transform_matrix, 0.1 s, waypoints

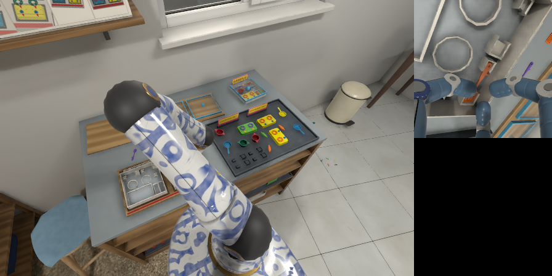R 483 -25 45, 45 10 -89, 89 -4 44, 20, tips 0 -17 133, 15 8 133, -17 11 134. Base. Camera 7 118 781, 55 -27 -79, -44 -90 0
matrix: -0.008 0.895 0.446 0.483 0.994 -0.039 0.097 -0.025 0.104 0.445 -0.890 0.045; gripper: 0.020; thumb: 0.000 -0.017 0.133; index: 0.015 0.008 0.133; middle: -0.017 0.011 0.134
base: 0.000 0.000 0.000

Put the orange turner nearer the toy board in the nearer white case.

matrix: -0.008 0.895 0.445 0.480 0.994 -0.040 0.098 -0.026 0.105 0.444 -0.890 0.055; gripper: 0.018; thumb: 0.000 -0.017 0.132; index: 0.014 0.009 0.133; middle: -0.015 0.009 0.134
